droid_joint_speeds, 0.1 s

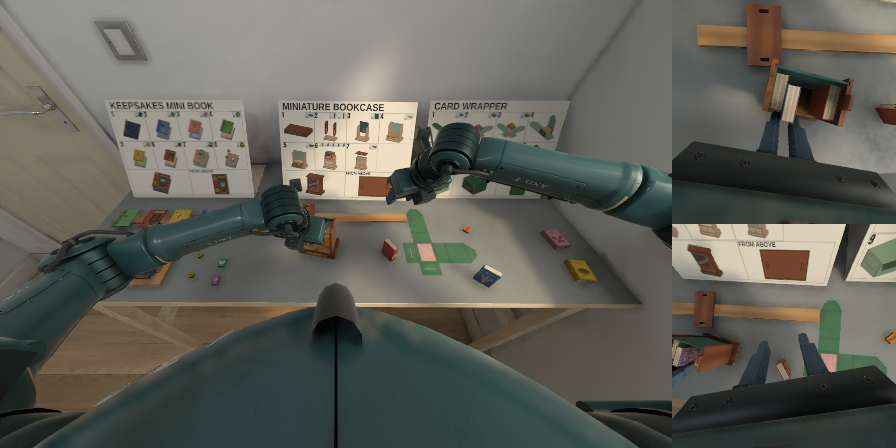R joints 79 47 -84 112 -119 73 52, 509 -155 165, 44 13 -89, 27 -96 0, 40. L joints 54 31 -72 114 -139 89 61, 443 72 81, 36 -8 -93, -22 -98 0, 13. Torso joints 416. Base. Head 0 50. Camera 107 0 540, 65 0 -76, 0 -100 0

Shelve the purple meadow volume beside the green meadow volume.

[0.00, 0.00, 0.00, 0.00, 0.00, 0.00, 0.00, 0.63, -0.03, 0.01, -0.02, 0.02, -0.04, -0.02, 0.02, 0.92, 0.000, 0.000, 0.000, 0.00, 0.00, 0.00]
